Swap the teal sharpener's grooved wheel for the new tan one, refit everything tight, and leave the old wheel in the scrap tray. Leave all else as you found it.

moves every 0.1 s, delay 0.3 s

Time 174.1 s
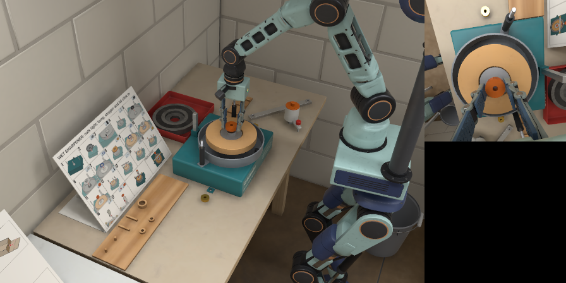C540 R522769592500600500406500533040e580643558

R500500500500525500500
R500500500499546500500
R500500500499557500500e493505483
R500500500499559500500
R500500500500558500500
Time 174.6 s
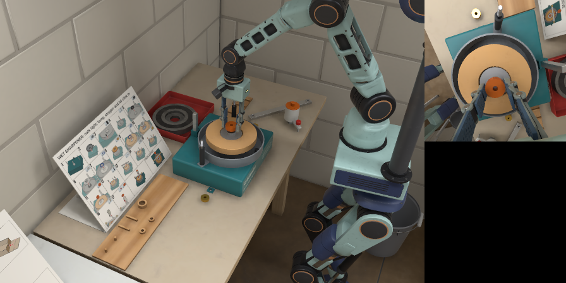C540 R522769592500600500423500564040e579643556

R500500500499558500500
R500500500499559500500e492509481
R500500500499558500500
R500500500499557501500
R500500500499558501500e491512479
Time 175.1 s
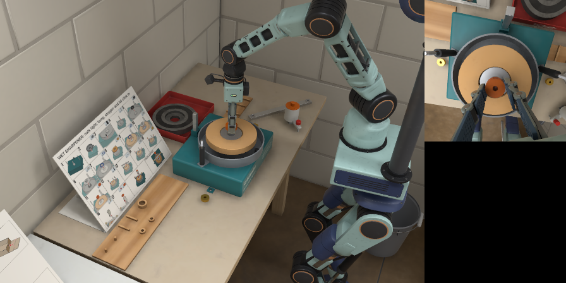C540 R522769592500600500524500597040e576647546

R500500500499559501500
R500500500500559501500
R500500500500558501500e490516479
R500500500500558501500
R500500500500559501500
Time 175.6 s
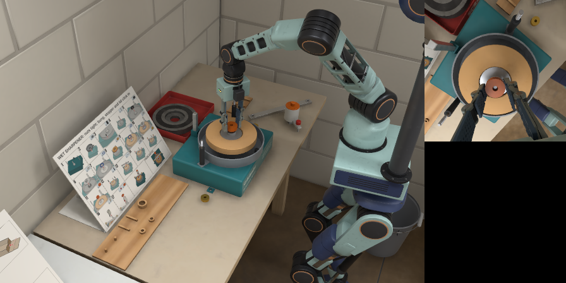C540 R522769592500600500597500523040e570654535

R500500500500558501500e491520480
R500500500500558501500
R500501499501559500500
R500501499501560500500e491523482
R500501500500559500500
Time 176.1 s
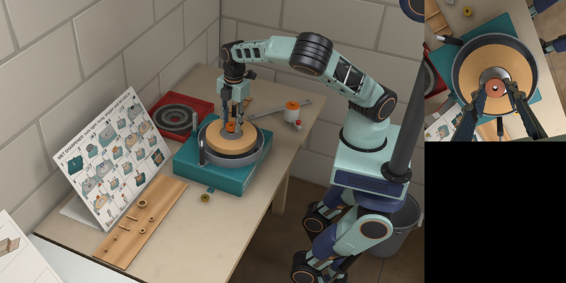C540 R522769592500600499565500424040e565665524

R500501500500558500500e491524486
R500501500500554500500
R500501499500535500500
hold
hold
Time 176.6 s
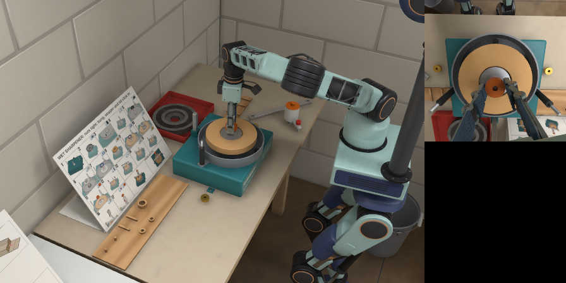C540 R522769592500600500463500407040e560676517

R500500500500500500500
hold
R500500500500500500515
hold
hold
R500500500
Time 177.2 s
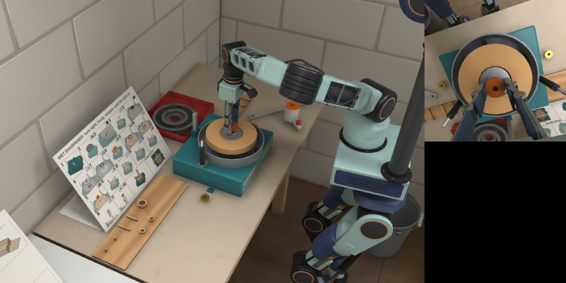C540 R522769592500600500453500412042e560677516

R500500500500496500500
R500500500500475500500e502493503
R500500500500453500500
R501500500500444500500
R500500500501443500500e509479512
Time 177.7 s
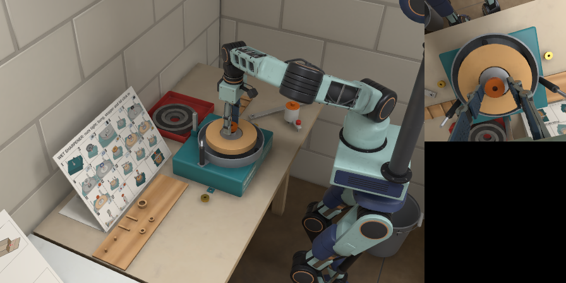C540 R522770592500600500468500405055e560676517

R500500500501442500500
R500500500500441500500e509480515
R500499500500441500500
R500499500501442499500
R500500500501441499500
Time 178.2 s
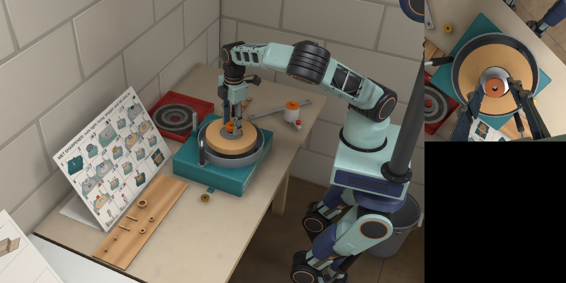C540 R522770592499600500569500427055e565664524

R500500500500441500500e510482520
R500499500500442500500
R500500500500442500500
R500500500500443500500e508487520
R500500500500442500500
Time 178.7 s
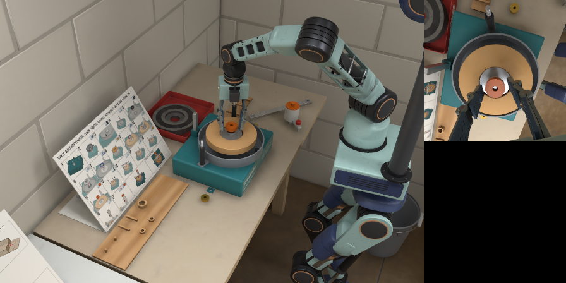C540 R522770592500600500596500530055e571654535

R500500499501442499500
R500499500501443500500
R500499500500443500500e508492518
R500500500500442499500
R499500500500441500500
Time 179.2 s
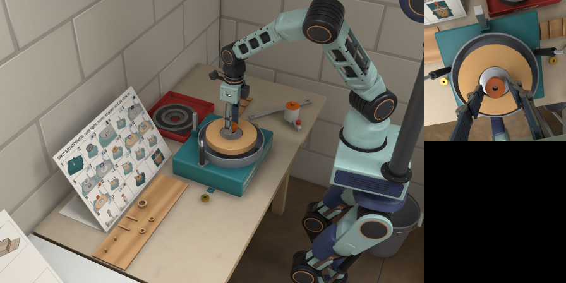C540 R522770592500600500517500599055e576647547

R500500500500442500500
R501500500501443500500e505495513
R500500500501446500460
R500500500500466500460
R500500500500488500460
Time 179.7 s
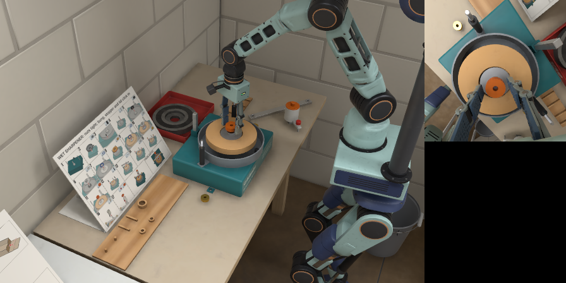C540 R522770592500600500420500560055e579644556

R500500500500499500460
R500500499500500500490
R500500500500500500490
R500500500500505500490
R500500500499525500500
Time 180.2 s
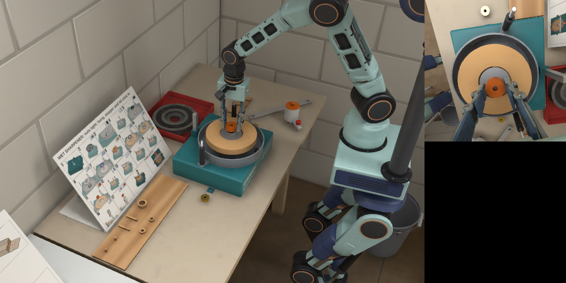C540 R522770592500600500405500533040e580643558

R500500500499547500500
R500500499500557500500e494505482
R500500499500557500500
R500500500500559500500
R500500500500558500500e492508480
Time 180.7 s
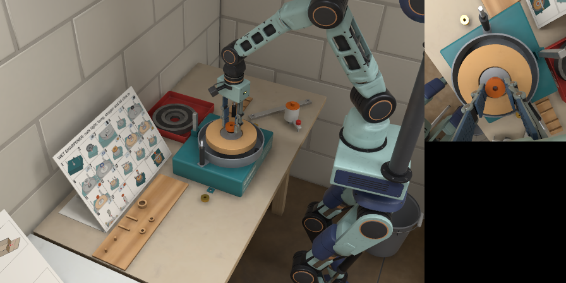C540 R522770592500600500439500579040e578644554

R500500500499558500500
R500500500499559500500
R500500500500559500500e491512478
R500500500500558500500
R500500500499558501500e490514479
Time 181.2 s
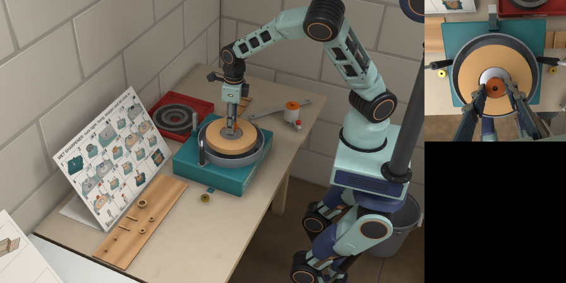C540 R522770592500600500544500590040e574648544

R500500500500559501500
R500500499500559501500
R500500499500558501500e491518480
R500500500500558500500
R500500500500558501500
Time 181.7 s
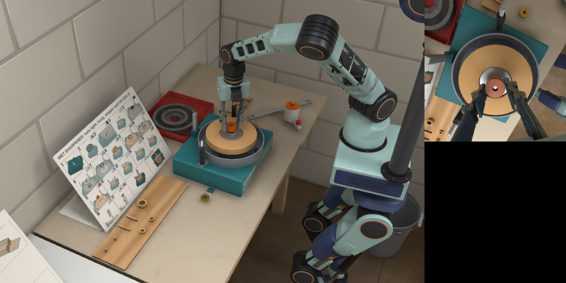C540 R522770592500600500600500501040e569656532

R500500500500559501500e490521482
R500500499500558501500
R500500499500559501500
R500500500500558501500e491522485
R500500500500558500500
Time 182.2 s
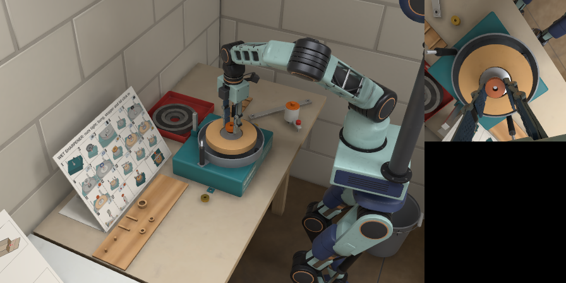C540 R522770592500600500546500411040e564668522

R500500500500555500500
R500500500500534500500
R500500500500512500500
hold
hold
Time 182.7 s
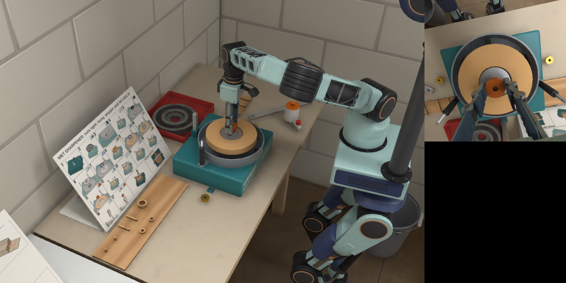C540 R522770592500600500455500411039e560677516

R500500500500499500515
hold
hold
hold
R500500500500496500500
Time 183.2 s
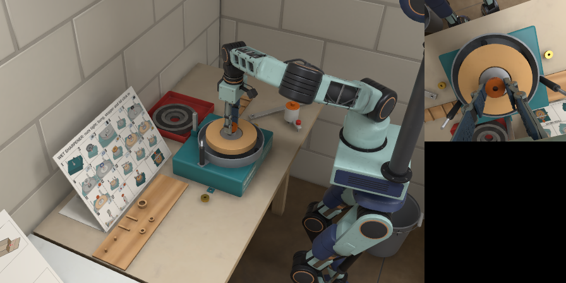C540 R522770592500600500453500411050e560677516

R500500500500476500500e503495502
R500500500501454500500
R500500500500444500500
R500500500500441500500e508478513
R500500500500442500500
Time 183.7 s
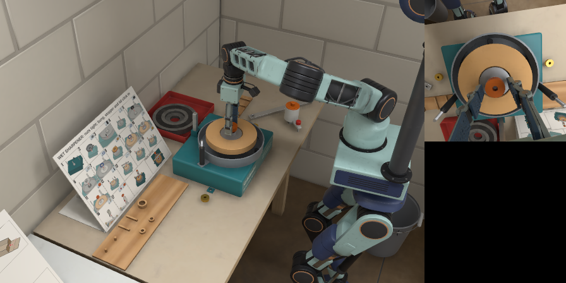C540 R522770592500600500487500401055e561674518

R500500499501442500500
R500499500501441500500e510479516
R500499500500442499500
R500500500500442499500
R500500500500441500500e510482519
